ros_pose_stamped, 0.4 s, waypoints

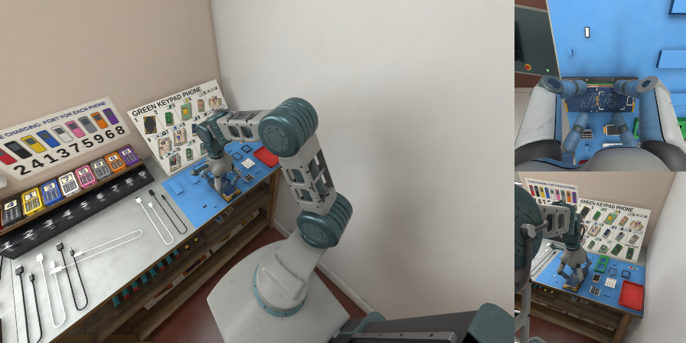R 481 -36 43, 0 0 -100, 81 -59 0, 66, tips 0 -43 157, 43 0 157, 0 42 157, -42 0 157. Base. Camera 4 119 664, 54 -37 -76, -57 -82 0
pose: {position: {x: 0.4814, y: -0.0362, z: 0.0432}, orientation: {x: -0.891, y: -0.455, z: 0.001, w: 0.001}}
gripper: {position: 0.0660}
thumb: {thumb_x: 0.0000, thumb_y: -0.0425, thumb_z: 0.1572}
index: {index_x: 0.0429, index_y: 0.0000, index_z: 0.1574}
middle: {middle_x: 0.0000, middle_y: 0.0425, middle_z: 0.1573}
ring: {ring_x: -0.0423, ring_y: 0.0000, ring_z: 0.1574}
base: {forward: 0.0000, left: 0.0000, turn_left: 0.000}

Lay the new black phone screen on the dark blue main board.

pose: {position: {x: 0.4821, y: -0.0368, z: 0.0466}, orientation: {x: -0.891, y: -0.455, z: 0.000, w: -0.002}}
gripper: {position: 0.0599}
thumb: {thumb_x: 0.0000, thumb_y: -0.0378, thumb_z: 0.1572}
index: {index_x: 0.0371, index_y: 0.0000, index_z: 0.1574}
middle: {middle_x: 0.0000, middle_y: 0.0369, middle_z: 0.1573}
ring: {ring_x: -0.0365, ring_y: 0.0000, ring_z: 0.1574}
